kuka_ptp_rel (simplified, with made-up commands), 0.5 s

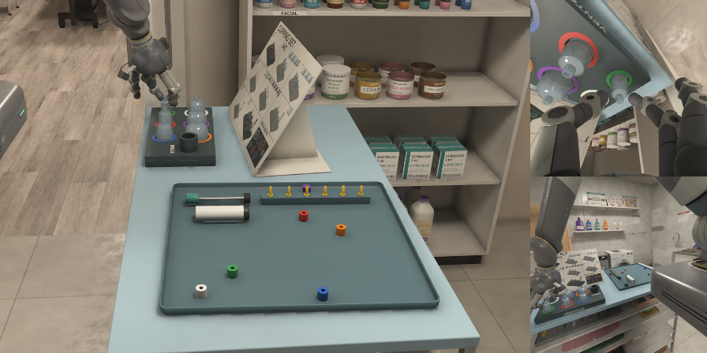R joints -66 41 -9 103 -3 17 -77, 414 549 81, 27 28 -92, -68 73 3, 32, tips 0 -29 176, 30 95 176, 0 26 178, -30 94 176. Torso joints 835. Base. Camera 546 -1118 703, 8 88 -46, 100 -7 3

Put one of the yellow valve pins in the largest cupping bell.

PTP_REL {A1 13.02, A2 -7.78, A3 4.45, A4 4.13, A5 1.37, A6 8.38, A7 -12.93}
GRIP(45.5)
SET_thumb({thumb_x 0.0, thumb_y -3.7, thumb_z 0.0})
SET_index({index_x 0.0, index_y 28.7, index_z -18.4})
SET_middle({middle_x 0.0, middle_y 4.5, middle_z -0.1})
SET_ring({ring_x 0.0, ring_y 28.9, ring_z -17.9})
